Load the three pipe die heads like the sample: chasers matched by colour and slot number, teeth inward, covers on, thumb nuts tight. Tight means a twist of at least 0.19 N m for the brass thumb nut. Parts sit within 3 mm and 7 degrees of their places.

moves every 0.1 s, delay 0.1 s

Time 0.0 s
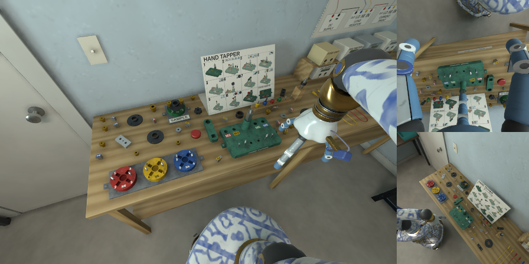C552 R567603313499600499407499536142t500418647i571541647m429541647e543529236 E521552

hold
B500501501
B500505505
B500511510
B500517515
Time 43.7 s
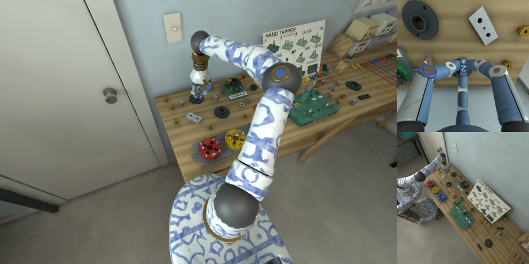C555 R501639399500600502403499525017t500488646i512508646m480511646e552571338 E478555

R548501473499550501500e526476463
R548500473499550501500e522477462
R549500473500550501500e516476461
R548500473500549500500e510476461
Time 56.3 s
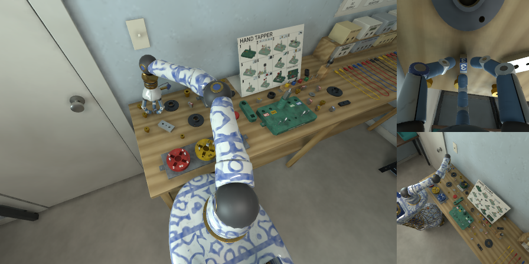C555 R439661394489599491513493401030t500477647i520512646m480511646e514597354 E478555

R500500499
hold
Rt500510500i492495500
Rt500511500
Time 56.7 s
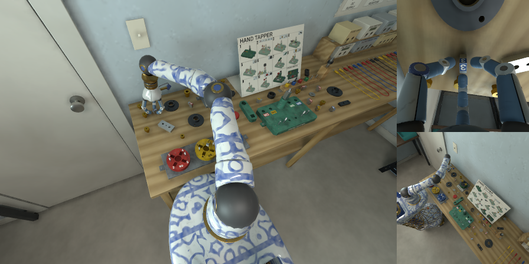C555 R439661394489599491513493401030t500477647i520512646m480511646e514598354 E478555

hold
hold
Rt500504499i497498499
Rt500505499i495497499
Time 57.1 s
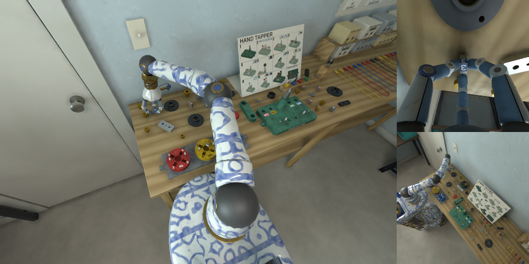C555 R439661394489599491513493401019t500486647i513508647m480511646e514598354 E478555

Rt500507498i494495498
Ri493494498
Rt500506497i493492496
Ri493490495
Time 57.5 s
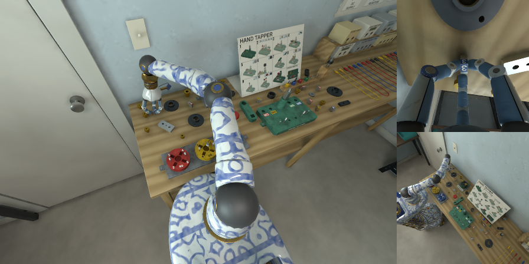C555 R439661394489599491513493401017t500489647i512509648m480511646e514598354 E478555

hold
hold
R500486500
R500472499500501500500
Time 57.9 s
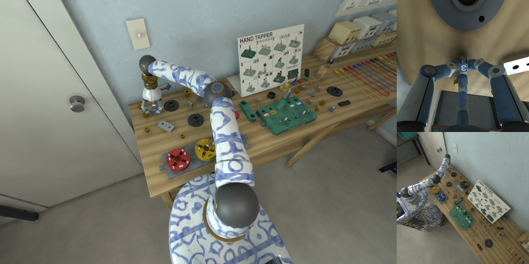C555 R439661394489599491513493401017t500488647i512508647m480511646e514598354 E478555

R501465493500506500500
R503466484500513500500e514479496
R505472470500527501500e528476495
R507481456500539501500e536471491
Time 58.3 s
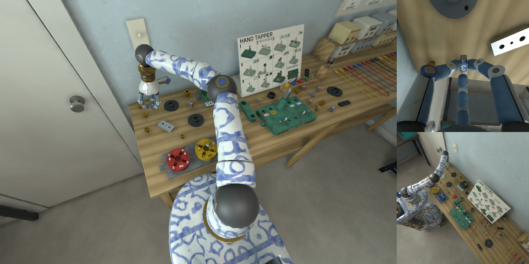C555 R439648391488599493504493400017t500488647i512508647m480511646e516590352 E478555

R508490448499546501500e535468487
R508496445498547501500e527466483
R508499446498547502500e519464480
R508500449499545501500e511464479
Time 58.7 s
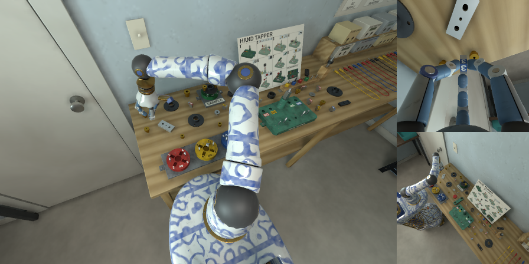C555 R443643368485599504438494422017t500488647i512508647m480511646e530576347 E478555

R507500458499537501500
R504500470498526501500
R502500485498514501500
R501500495
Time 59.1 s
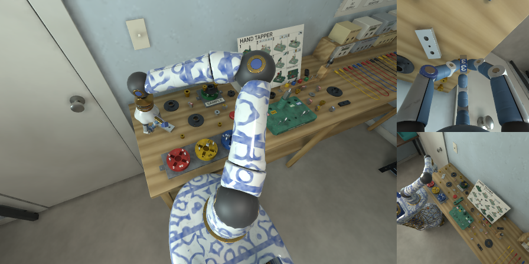C555 R446643353487599510410493458017t500488647i512508647m480511646e533563339 E478555

hold
hold
B500499500
B500495500
B500488500
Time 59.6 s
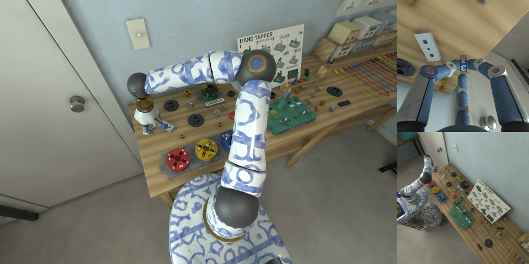C555 R446643352487599510408492461017t500488647i512508647m480511646e533562339 E478555

B500480500
B500472500
B500465500
B501458500
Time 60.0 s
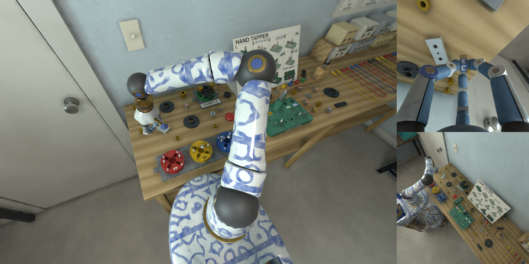C555 R446643352487599510408492461017t500488647i512508647m480511646e533562339 E478555

B501452500
B500447499
B500444499
B500441500
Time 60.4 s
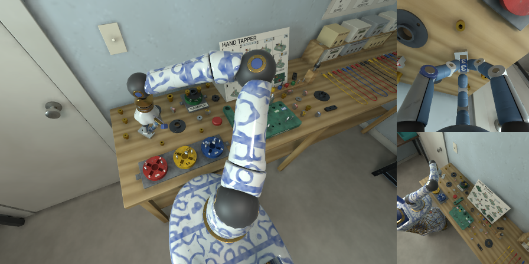C555 R446643352487599510408492461017t500488647i512508647m480511646e533562338 E478555

B501440500
B501440500
B500442499
B500445499
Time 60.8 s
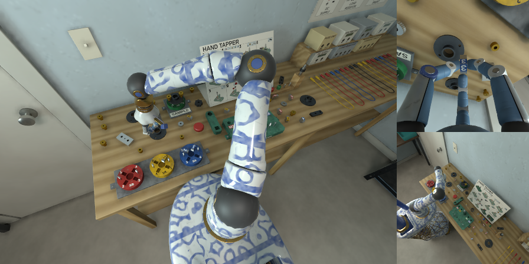C555 R446643352487599510408492461017t500488647i512508647m480511646e533562338 E478555

B500448500
B500453500
B500459500
B501467500
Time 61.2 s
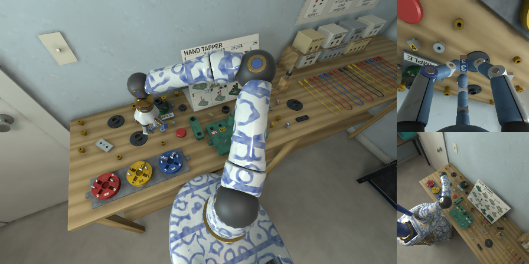C555 R446643352487599509408492461017t500488647i512508647m480511646e533562338 E478555

B501474500
B500482500
B500491500
hold
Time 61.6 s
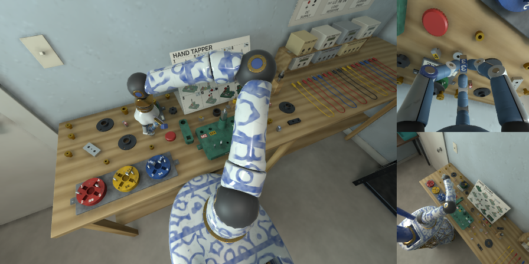C555 R446643352487599509408492461017t500488647i512508647m480511646e533562338 E478555

R499500500500500499500
hold
hold
hold
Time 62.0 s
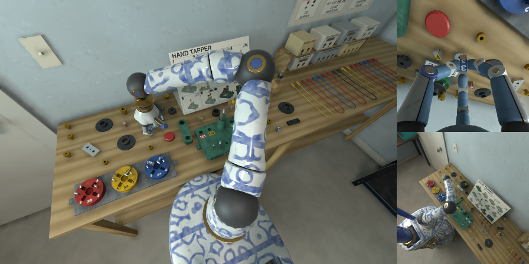C555 R446643352488599509408492461017t500488647i512508647m480511646e533562339 E478555

R500492497500502500500
R501486493500506500500
R502489483500515500500
R503496471499525500500
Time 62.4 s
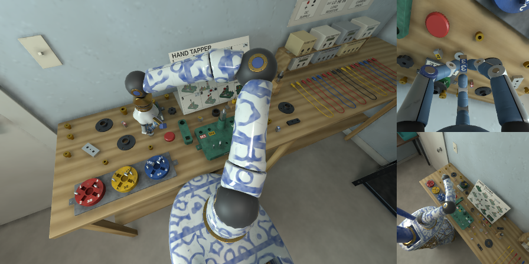C555 R446640351488599510407493465017t500488647i512508647m480511646e533560337 E478555

R504499458499536500500e488470474
R506500450499543501500e484467467
R506500447499546501500e481466461
R506500448498546501500e478469458
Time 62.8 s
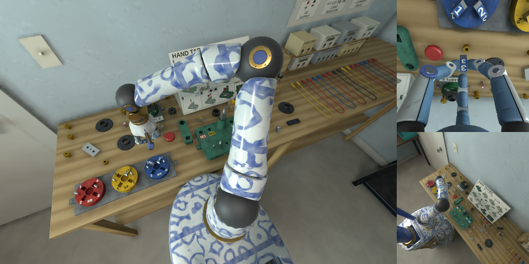C555 R448640335494599514401492513017t500488647i512508647m480511646e528548326 E478555

R506503452498543500500e479475462
R506507458498538500500e480483469
R504515471499526500500e482492483
R501519483499514501500
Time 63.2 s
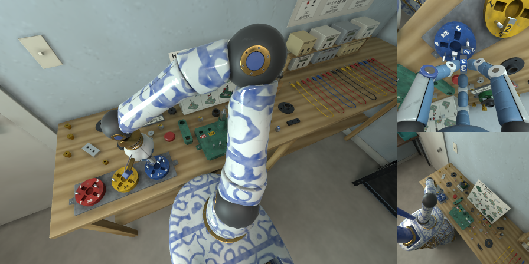C555 R452641315503599515428492569017t500488647i512508647m480511646e519537309 E478555

R500514493499506501500
R501505498499502500500
hold
hold
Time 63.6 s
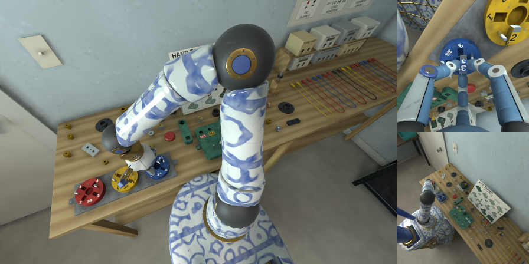C555 R452647310505599514438492578017t500488647i512508647m480511646e515536308 E478555

R502504500
R504508499499500499500
R503510499
R501510500500501500500
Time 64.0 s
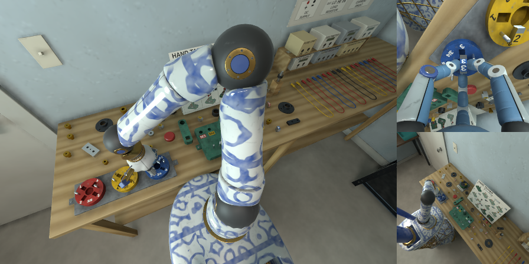C555 R453648310505599513438493578017t500488647i512508647m480511646e514537309 E478555

R500507500
R500504500
hold
hold
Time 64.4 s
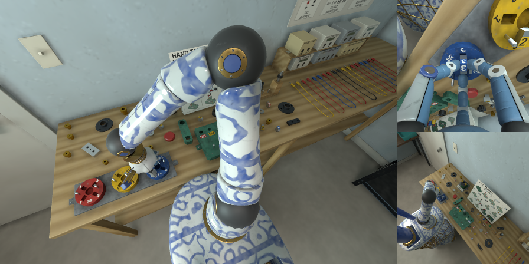C555 R453652310506599513439493579017t500488647i512508647m480511646e512538310 E478555

R500500500
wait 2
R501502500
R502503500
R501503501
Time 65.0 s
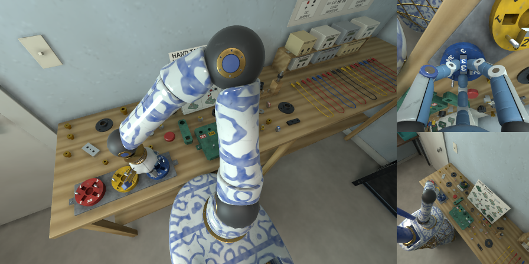C555 R454653310506599513439493579017t500488647i512508647m480511646e512538310 E478555

hold
R500501501
hold
R500501500
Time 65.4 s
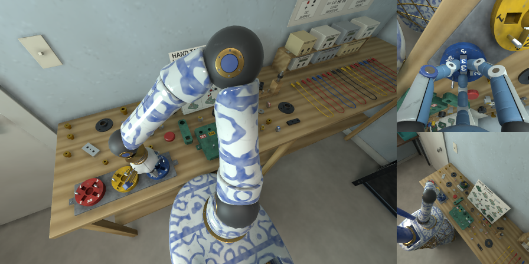C555 R454653310506599513439493579017t500488647i512508647m480511646e512538311 E478555

R500501500
R500502500
R500502499
hold
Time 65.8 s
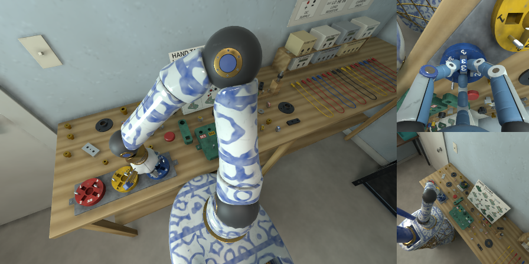C555 R454654310506599513439493579017t500488647i512508647m480511646e511538311 E478555

hold
hold
hold
R500503500
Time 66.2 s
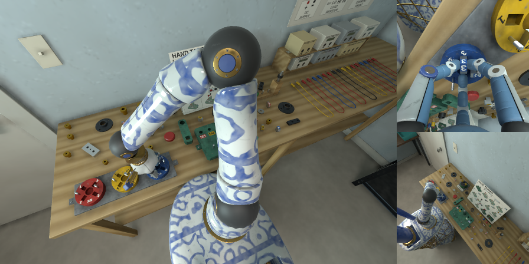C555 R454654310506599513439493579017t500488647i512508647m480511646e511538311 E478555

R500505500
R500504500
hold
R501501500t500501499i500498499
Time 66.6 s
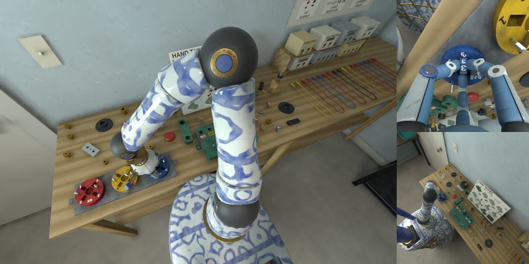C555 R454656310506599513439493579016t500488647i512508647m480511646e510539312 E478555

Ri500497498
Rt500489499i507503499
Rt500490497i509504499
Rt500490497i508504499
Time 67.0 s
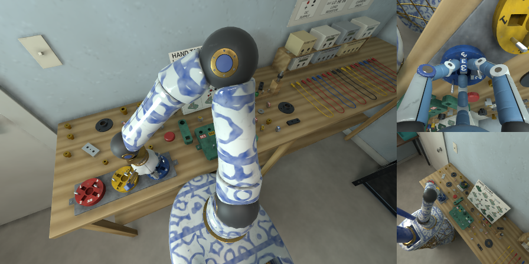C555 R454656310506599513439493579021t500484646i515509646m480511646e510539312 E478555

Rt500488498i511507501
Rt500496501i509506502
Rt500500503i505505504
Rt500504503i497500503
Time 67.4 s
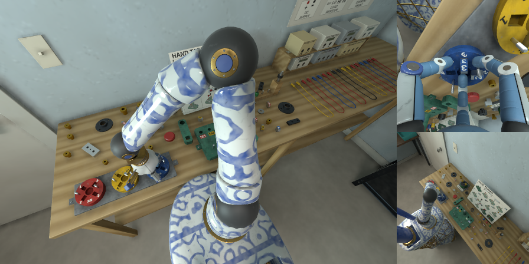C555 R454656310506599513439493579035t500472644i522514646m480511646e510539312 E478555

Ri491497502
Rt500502501i491496501
Ri491496501
Ri494495500
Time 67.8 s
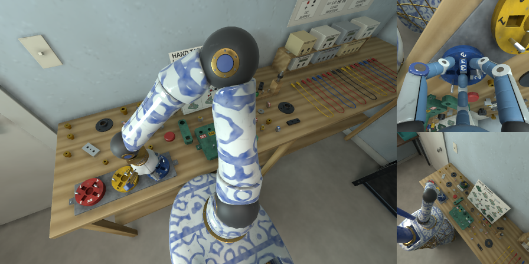C555 R454656310505599513439493579027t500477647i515511648m480511646e510539312 E478555

Ri499497500
Rt500501500i505499499
Ri509502499
R500494501i504501500
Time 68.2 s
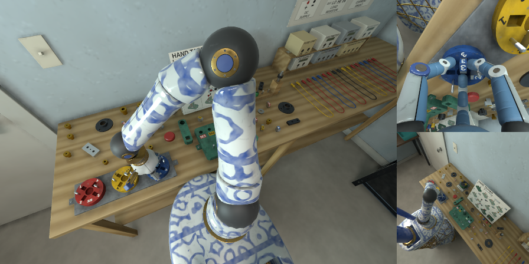C555 R454656310505599513439493579025t500478647i514509647m480511646e510539312 E478555

R500481501t500499500i497500501e513494492
R498472504500497500500t500496500i500502500m496502500e517494492
R493471510499493500500t500490500i509506499m492505500
R483479523498487500500t500489500i514508499m489506500
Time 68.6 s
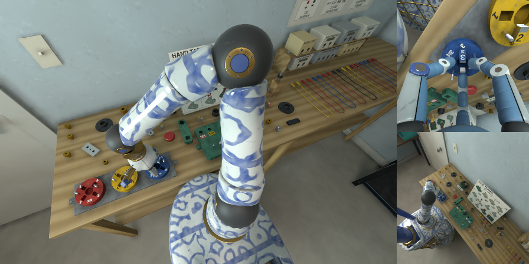C555 R453647311505599513437493577029t500476647i516510648m479512646e514537309 E478555

R473489536498479500500t500493499i511506499m493504500
R465497546498473500500m498502500e491530545
R462500550498471500500i502500500m501500500e487537547
R461501552498470500500t500501500e484539543
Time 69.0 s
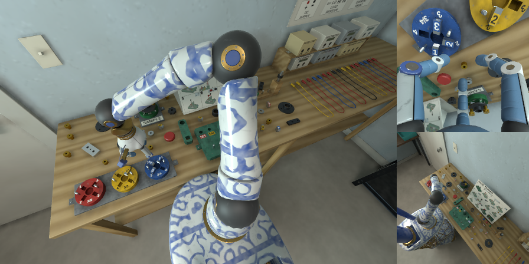C555 R441643327501600509415496553050t500467646i528517646m471517646e515544321 E478555

R460500553498469500500e479540536
R460500553498469500500e474541530
R459500553498469500500e468542523
R460501552499469499500e462542516
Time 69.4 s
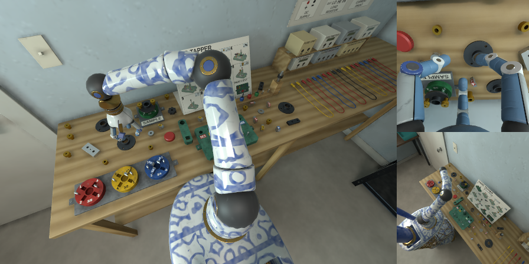C555 R423643348499600503401498511049t500468646i528516647m472516646e506562337 E478555

R461501551499470499500
R467503544499474499500
R474507534500479499500
R483513522501486500500
